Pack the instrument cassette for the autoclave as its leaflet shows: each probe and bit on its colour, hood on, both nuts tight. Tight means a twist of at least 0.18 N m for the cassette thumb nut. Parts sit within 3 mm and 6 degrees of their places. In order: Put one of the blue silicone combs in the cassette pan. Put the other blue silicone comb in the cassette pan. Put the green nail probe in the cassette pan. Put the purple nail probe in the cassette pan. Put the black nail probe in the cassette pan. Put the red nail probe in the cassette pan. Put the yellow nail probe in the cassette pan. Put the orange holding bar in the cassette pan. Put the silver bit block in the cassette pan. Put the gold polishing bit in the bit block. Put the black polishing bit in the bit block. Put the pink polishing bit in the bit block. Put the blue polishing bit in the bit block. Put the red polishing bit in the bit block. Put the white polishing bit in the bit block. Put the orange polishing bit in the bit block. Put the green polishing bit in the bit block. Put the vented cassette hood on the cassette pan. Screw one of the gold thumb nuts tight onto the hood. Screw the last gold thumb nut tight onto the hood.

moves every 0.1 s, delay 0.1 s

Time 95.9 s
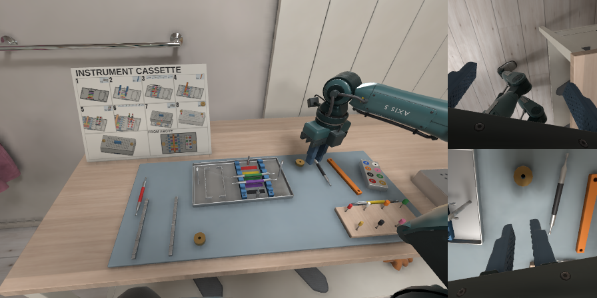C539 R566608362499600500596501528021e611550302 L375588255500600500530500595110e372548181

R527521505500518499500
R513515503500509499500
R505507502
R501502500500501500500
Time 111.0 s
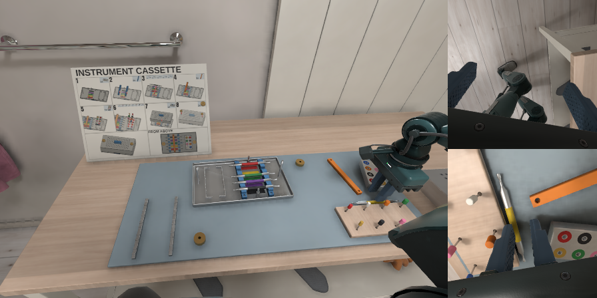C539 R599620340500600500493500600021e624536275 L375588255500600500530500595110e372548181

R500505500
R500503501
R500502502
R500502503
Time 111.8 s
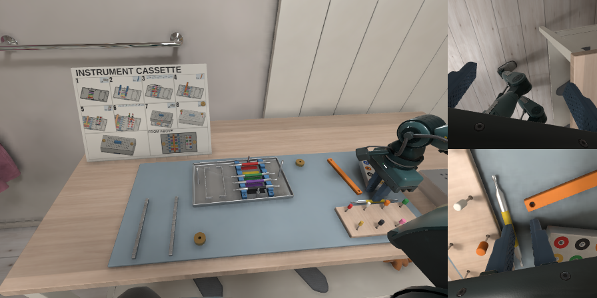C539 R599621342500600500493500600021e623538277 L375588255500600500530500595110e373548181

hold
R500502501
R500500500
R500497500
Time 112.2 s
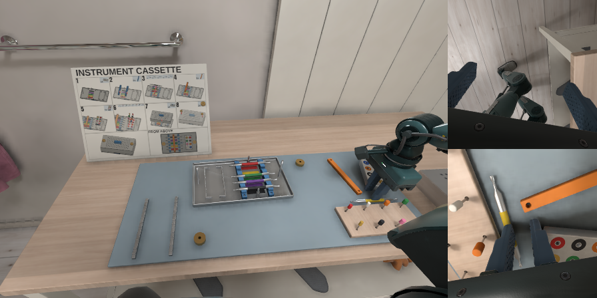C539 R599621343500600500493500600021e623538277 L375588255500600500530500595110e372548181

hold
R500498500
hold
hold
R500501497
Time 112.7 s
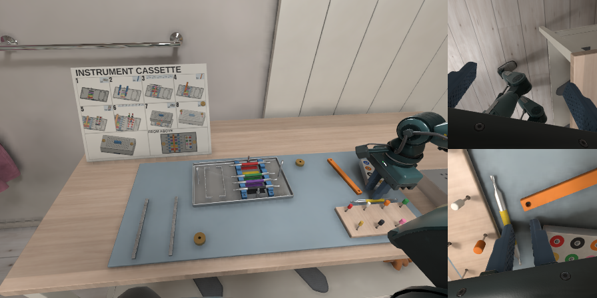C539 R599620343500600500493500600021e623538277 L375588255500600500530500595110e372548181

R500502494
R500503495
R500504498
R500503501
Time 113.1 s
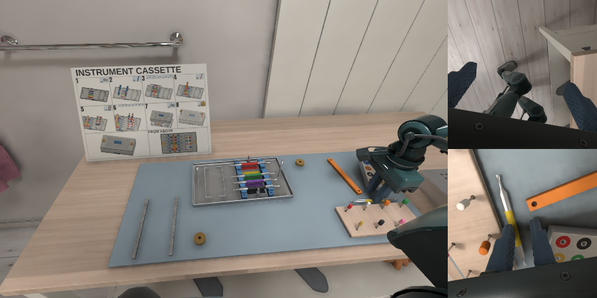C539 R599621341500600500493500600021e624537276 L375588255500600500530500595110e372548181

R499502503
R499502505
R499502506
R499502506
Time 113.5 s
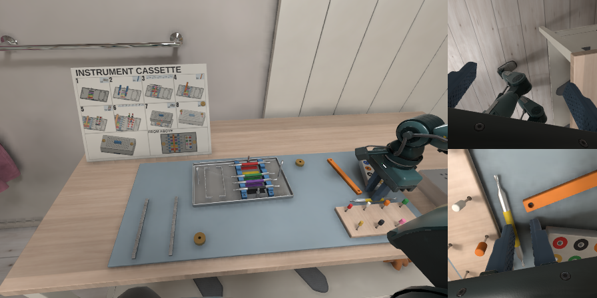C539 R599621343500600500493500600021e623538277 L375588255500600500530500595110e372548181

R499502505
hold
hold
R500499501
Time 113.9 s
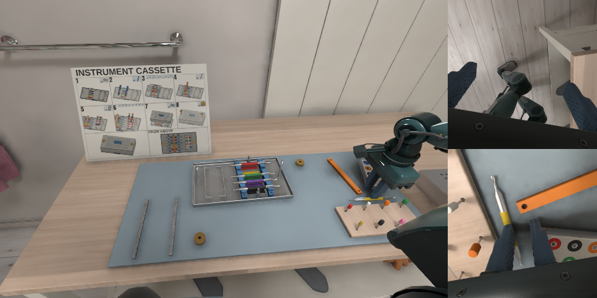C539 R599621344500600500493500600021e623538278 L375588255500600500530500595110e372548181

R500497499
R500496493e502499493
R500497487e503498488
R501499490
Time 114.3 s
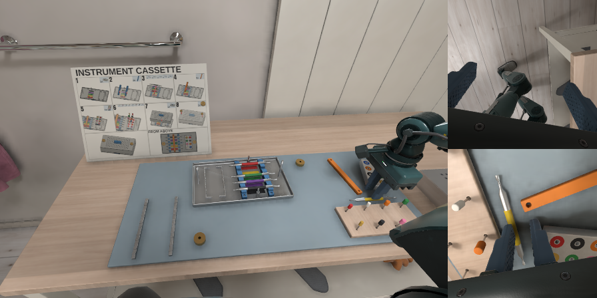C539 R599620341500600500493500600021e624538275 L375588255500600500530500595110e372548181

hold
R500500500
hold
R500500500500500500496
R500501499
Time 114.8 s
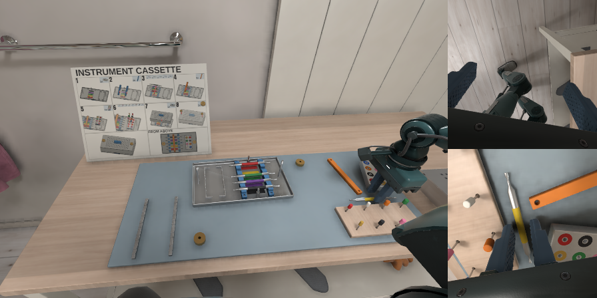C539 R599620340500600500493500600021e624537274 L375588255500600500530500595110e372548181

R501503499
R501508499
R500512500500500500483
R500509500
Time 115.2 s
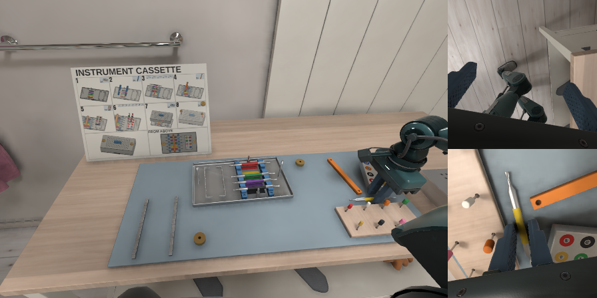C539 R599622340500600500493500600012e624538275 L375588255500600500530500595110e372548181

hold
hold
R500501500
R499493500
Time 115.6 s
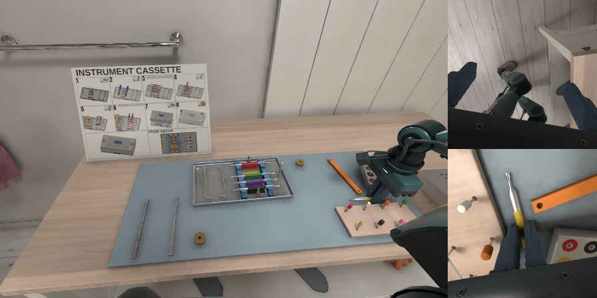C539 R599623340500600500493500600008e624538275 L375588255500600500530500595110e373548181

R496483501
R486472505
R473467508499499500500
R458472512
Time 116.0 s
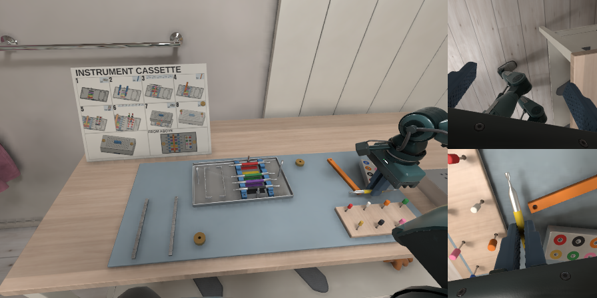C539 R593612342500600500492500600008e624538276 L375588255500600500530500595110e372548181

R446479516
R440485518500499500500
R439489518
R439491518500499501500
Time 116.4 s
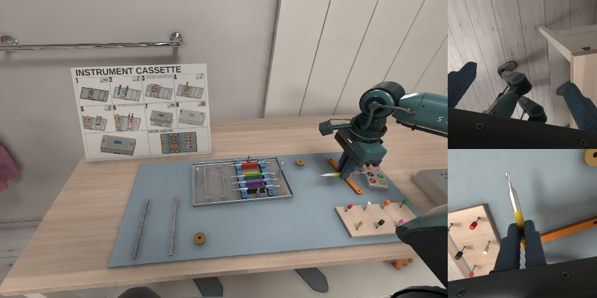C539 R568605349500600500491500600008e617545293 L375588255500600500530500595110e372548181

R440492518e470514546
R439492518500499500500
R439492518
R438495518500499500500
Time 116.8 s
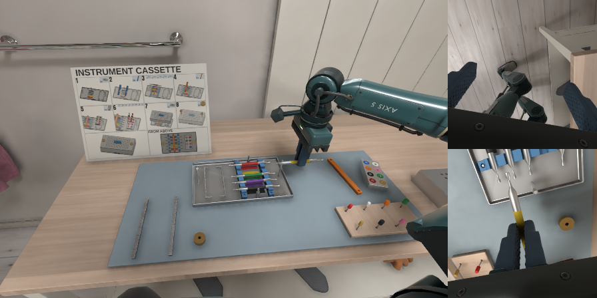C539 R541601357500600499490501599008e602551313 L375588255500600500530500595110e372548181

R440502517
R450516514501499500500
R463527511
R479530507501499501500
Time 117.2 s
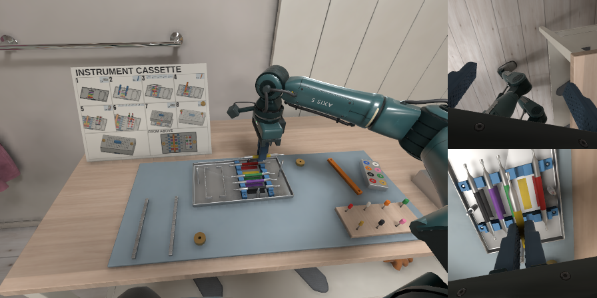C539 R519607363501600500489500599008e584556325 L375588255500600500530500595110e372548181

R492526503
R499515500
hold
hold
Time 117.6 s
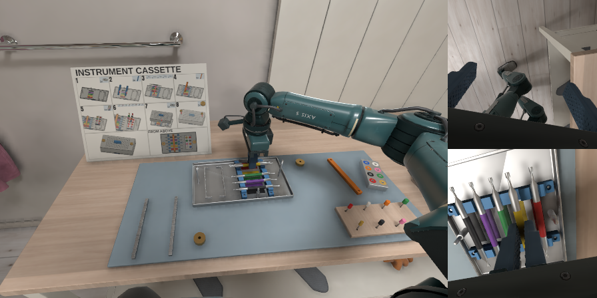C539 R517614363500600500488500599008e582559325 L375588255500600500530500595110e372548181

R501500500
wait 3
R501500500
hold
hold
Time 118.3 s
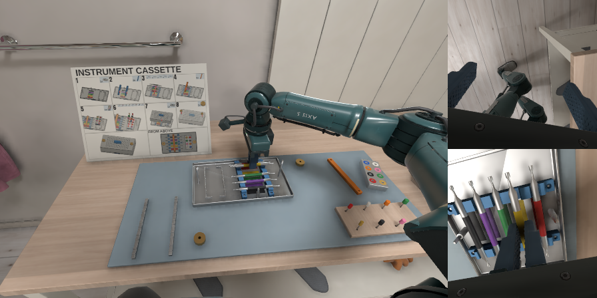C539 R517614363500600500488500599008e582559325 L375588255500600500530500595110e372548181

hold
R500505501
R501509501
R501509500
R500507500
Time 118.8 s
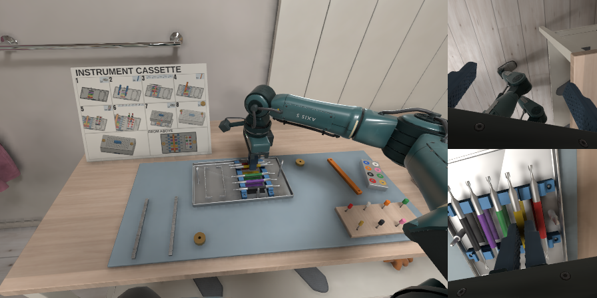C539 R517616364500600500488500599008e582560325 L375588255500600500530500595110e372548181

R500508500
R500509500
hold
R500504500
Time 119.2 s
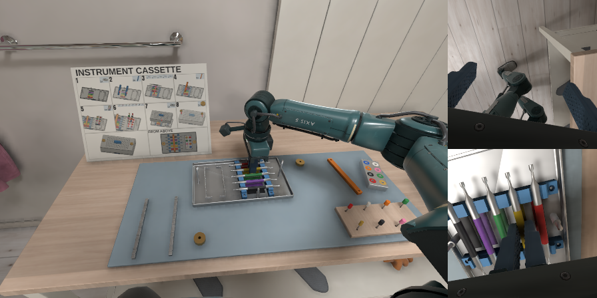C539 R517619364500600500488500599008e582561325 L375588255500600500530500595110e372548181

hold
hold
R500504500499500500510
R500504500499500500506
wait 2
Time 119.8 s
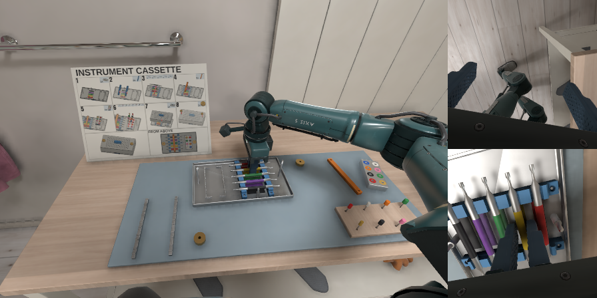C539 R518620363500600499488501599014e582561324 L375588255500600500530500595110e372548181

R499495500
R500488500500501500500
R503478500500504500512
R508469500500510500500
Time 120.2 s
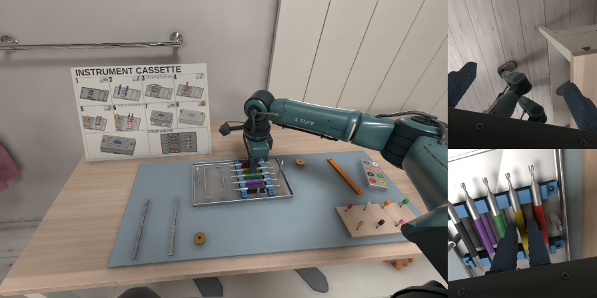C539 R518616363500600500489500599014e582559325 L375588255500600500530500595110e372548181

R521466502500518500500
R539470505500525500500
R554480506500531500500
R560493506499535500500
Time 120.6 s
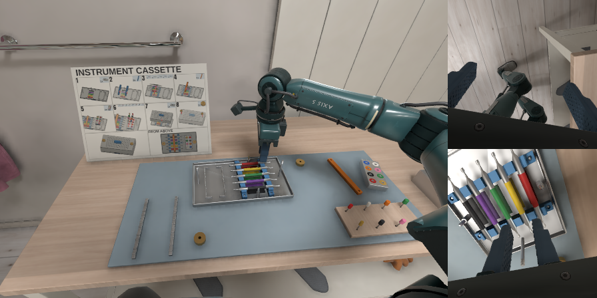C539 R530603365500600500520500598026e593554319 L375588255500600500530500595110e372548181

R563501506499538500500
R563503507500539500500e529490475
R564504507500539499500
R563506507500537499500
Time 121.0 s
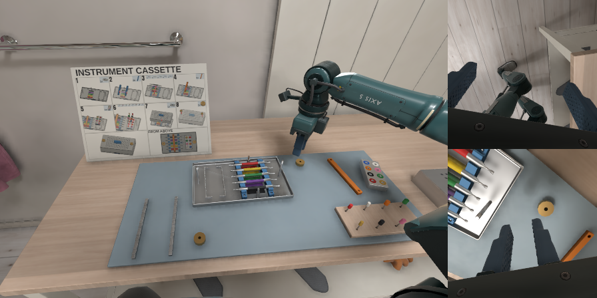C539 R558603368500600500570500571026e606550308 L375588255500600500530500595110e372548181

R558511506500532500500
R551516506500526500500
R539520504500520499500
R523521502500513499500
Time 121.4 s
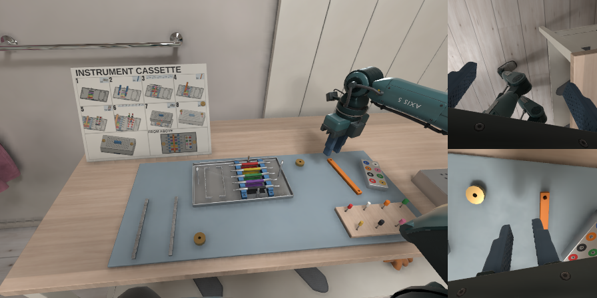C539 R582609371500600499595501532026e611549302 L375588255500600500530500595110e372548181

R509516501501507500500
R502508501
hold
R500500500
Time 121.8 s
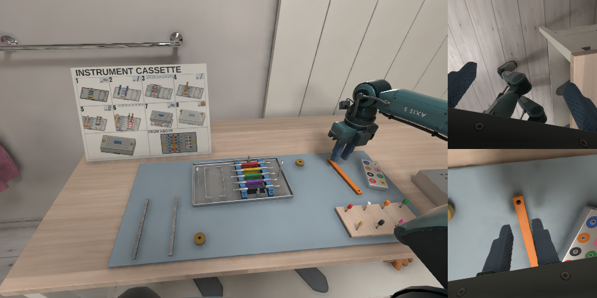C539 R586614371500600500597500523026e612550301 L375588255500600500530500595110e372548181

hold
R501503496
R502508491
R503512489
R502513491
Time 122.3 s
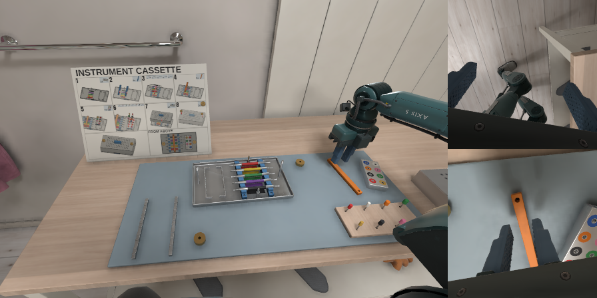C539 R586617369500600500597500524026e613550299 L375588255500600500530500595110e372548181

R502512494499500499500
R500509498
R500507500500500500500
R500506500
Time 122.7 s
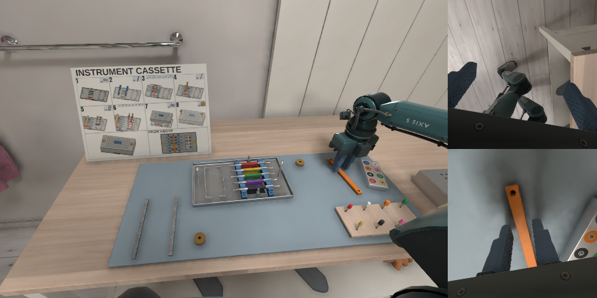C539 R587621367501600500597500524026e613550299 L375588255500600500530500595110e372548181

R500505500500500500474
hold
hold
hold
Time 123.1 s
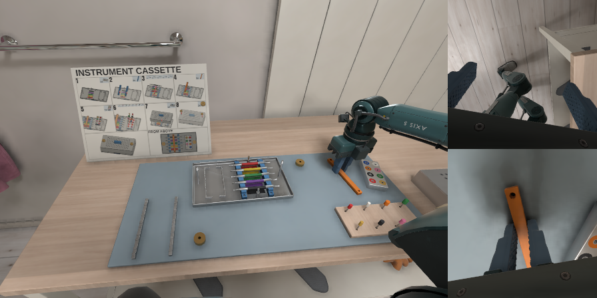C539 R587623367500600500597500524013e613551299 L375588255500600500530500595110e372548181

hold
hold
R499495500
R497487500
R488480499500501500500
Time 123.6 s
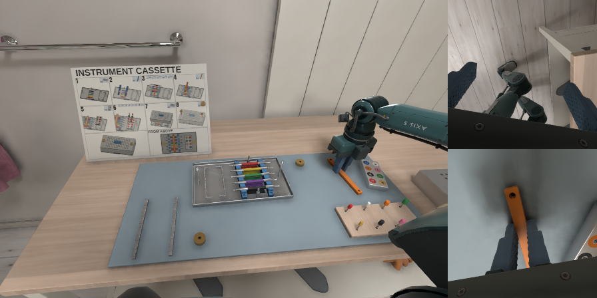C539 R586621367500600500597500524013e613550298 L375588255500600500530500595110e372548181

R474477498
R460477498500502500500
R449479498
R443480498499502500500
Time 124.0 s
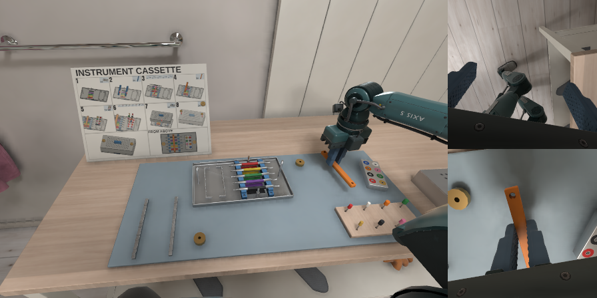C539 R573612366501600500598499521013e611551303 L375588255500600500530500595110e372548181

R441482497499503500500e479503525
R440483497500503501500
R441483497500503501500
R441485497500503500500
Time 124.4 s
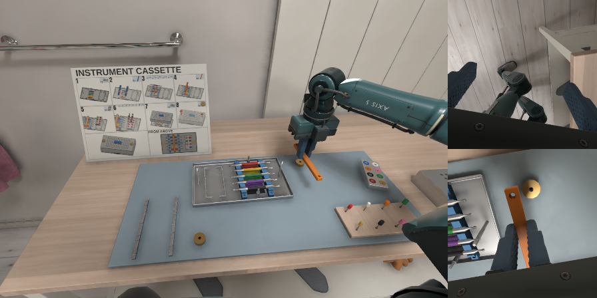C539 R547604365500600500599500517013e600552314 L375588255500600500530500595110e372548181

R439489497500503500500
R445500497
R456517497500502500500
R471526499
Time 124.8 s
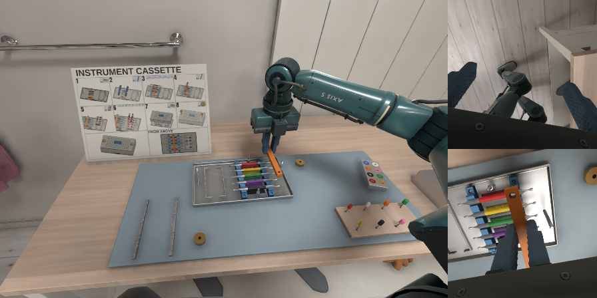C539 R523602363501600500599499514013e585556324 L375588255500600500530500595110e373548181

R486526499
R496518500
R500508500
hold
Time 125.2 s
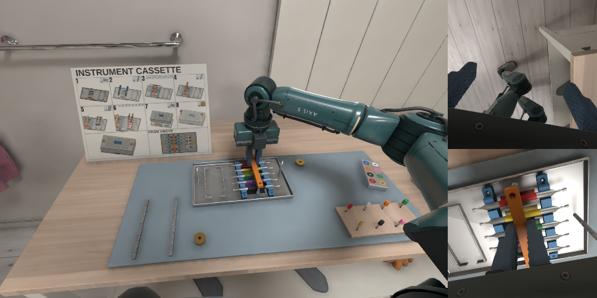C539 R517611363500600500599500512013e582559325 L375588255500600500530500595110e372548181

hold
R500503500
R500506500
R500507500
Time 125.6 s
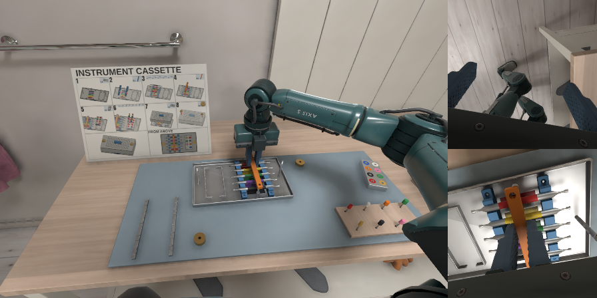C539 R517612363500600500599500513013e582560325 L375588255500600500530500595110e372548181

R500507500500501500500
R500510500
R500512500
R500508500
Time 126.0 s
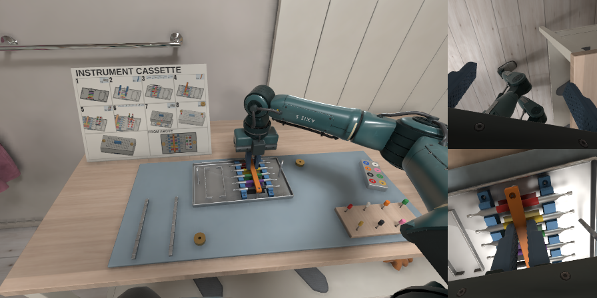C539 R517617363500600500599500512013e582561324 L375588255500600500530500595110e372548181

hold
hold
R500502500500500500510
R500502500500500500506
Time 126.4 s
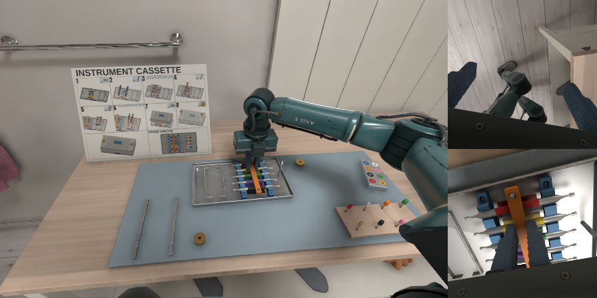C539 R517617363500600500599500512016e582561324 L375588255500600500530500595110e372548181

hold
hold
R500499500500500500540
R500493500500500500540
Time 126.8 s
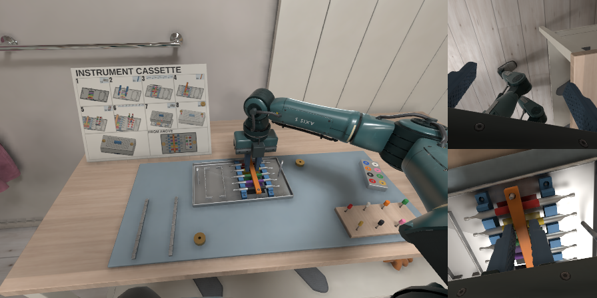C539 R517617363500600500599500512023e582561324 L375588255500600500530500595110e372548181

R501485500500500500539
R508475500500501500500
R519468499500503500500
R538473497500505500500
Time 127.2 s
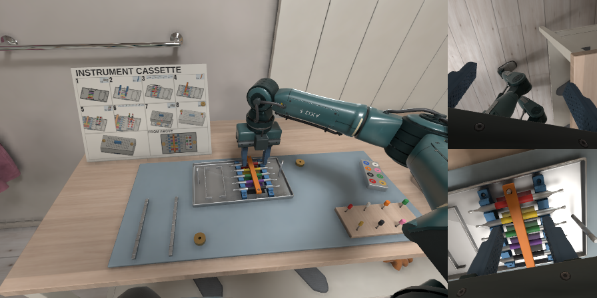C539 R521607363500600500600500510059e585558323 L375588255500600500530500595110e373548181

R555482496500506500500
R564493496499507500500
R565499496499508500500
R566501495500508500500
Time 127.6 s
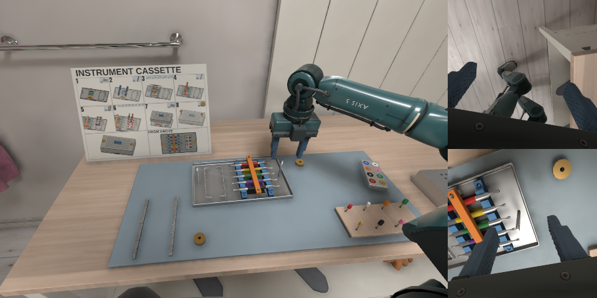C539 R547603361500600500600500499062e603553311 L375588255500600500530500595110e372548181

R566502495500508500500
R566502495500509500500
R566502496500509500500
R566502496500508500500
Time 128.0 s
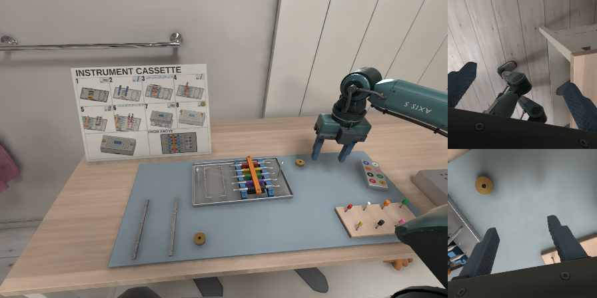C539 R576604359500600500599500486062e616546295 L375588255500600500530500595110e372548181

R565503495500507499500
R561506496500507499500
R554510496500506500500
R539514497
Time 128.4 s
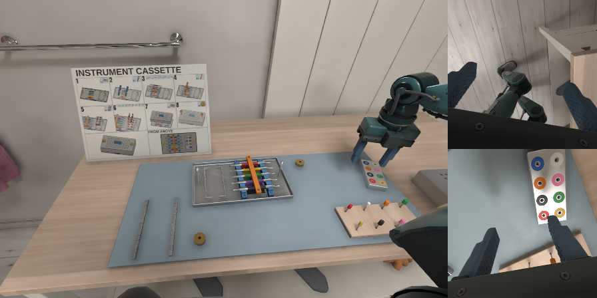C539 R602606357500600500597500476062e621541285 L375588255500600500530500595110e372548181

R523516498500502499500
R510511500
hold
hold
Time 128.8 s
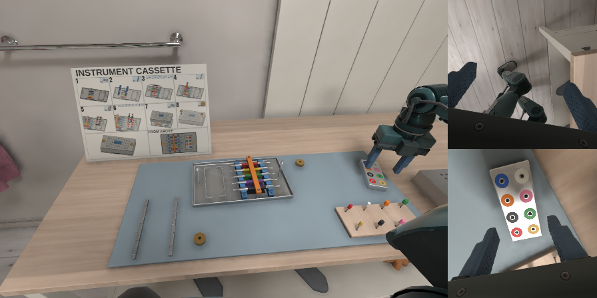C539 R609611357500600500597500474062e621541284 L375588255500600500530500595110e372548181

R499500500
hold
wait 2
R499500500
hold
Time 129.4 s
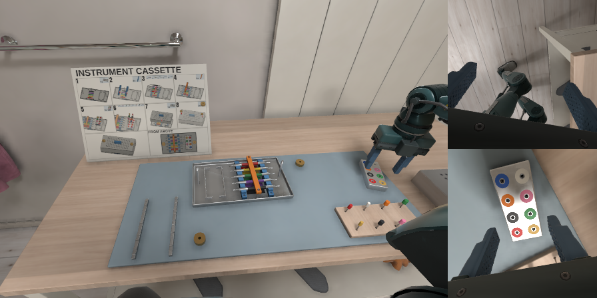C539 R609611357500600500597500474062e621541284 L375588255500600500530500595110e372548181

hold
hold
R500513500
R500525500
R500525500
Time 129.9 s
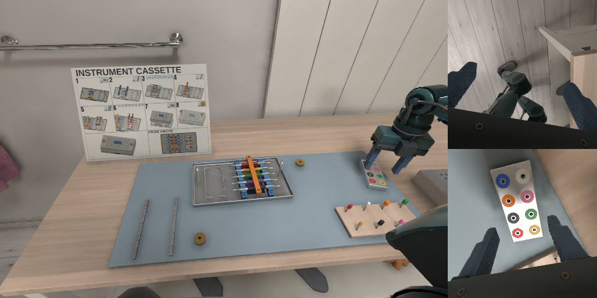C539 R608615357500600500597500474062e621542286 L375588255500600500530500595110e373548181

R501517500501501500460
R500509499501501500460
R500502500500500500460
R500500500500500500460
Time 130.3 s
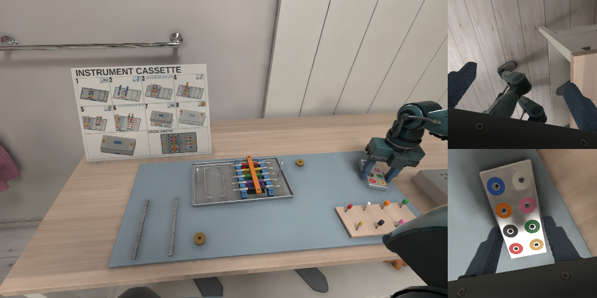C539 R608621357500600500596500474050e620543286 L375588255500600500530500595110e372548181

R499499500500500500490
R498490500500499500490
R494481500500499501490
R481473499500499500500
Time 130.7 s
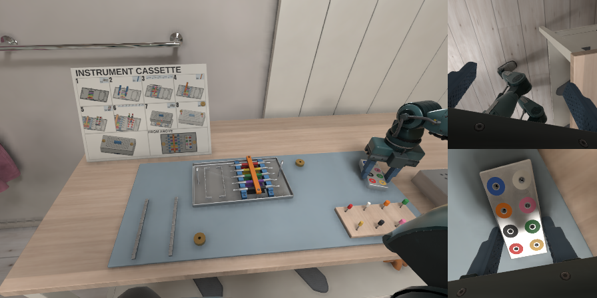C539 R608618357500600500597500475049e620542285 L375588255500600500530500595110e372548181

R465471498500497500500
R450475498500496500500
R440482497500495500500
R437487497500495500500
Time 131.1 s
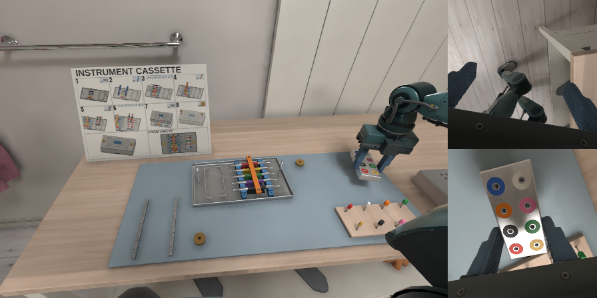C539 R591607356500600500598500479049e619543288 L375588255500600500530500595110e372548181

R436488497500494501500
R436489497500494501500e484511530
R436489497500494500500e479509533
R435488497500493500500e474509536
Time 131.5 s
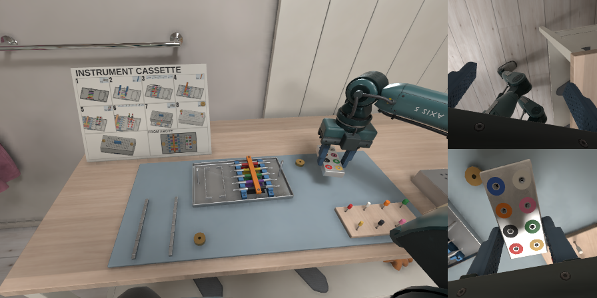C539 R563603354500600500599500487049e612548301 L375588255500600500530500595110e372548181

R435490496499493500500
R436489497500494501500
R436489497500494501500
R436489496500493500500
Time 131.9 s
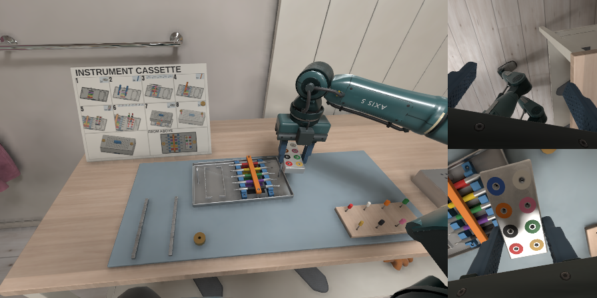C539 R534598353500600500600500497049e596552317 L375588255500600500530500595110e372548181

R436491496500494500500
R436498497501494501500
R440509497501495501500
R454525498500496500500
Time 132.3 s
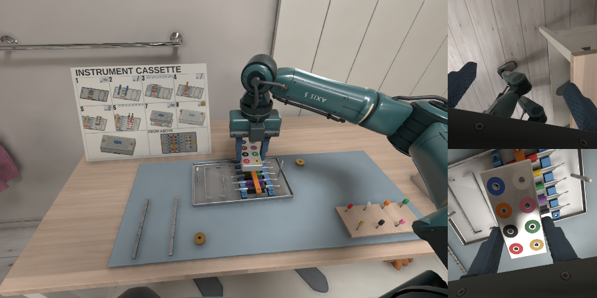C539 R507596351500600500600500507049e574555329 L375588255500600500530500595110e372548181

R469537498500496500500
R485537499
R495528500
R500514500500499501500
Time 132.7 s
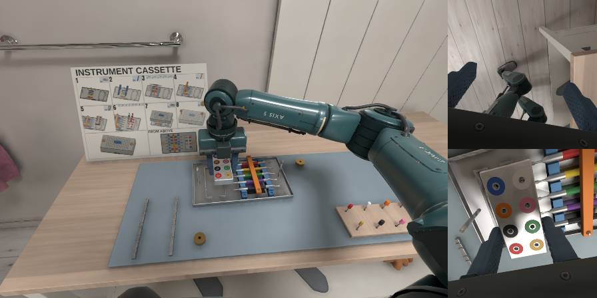C539 R495610350500600500599500511049e567562330 L375588255500600500530500595110e372548181

R501504500
hold
hold
R494502500503500497500
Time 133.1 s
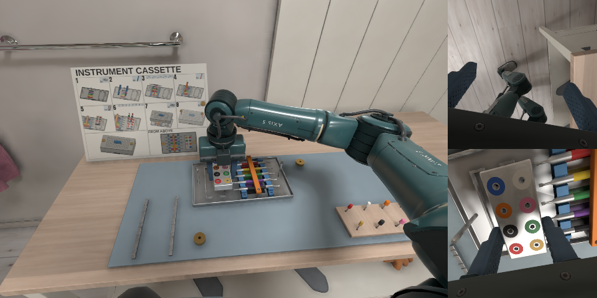C539 R495613350500600500599500512049e567562329 L375588255500600500530500595110e372548181

R487504500505500494500
R487505499504500494500
R492505499502501497500
R497504500501501499500
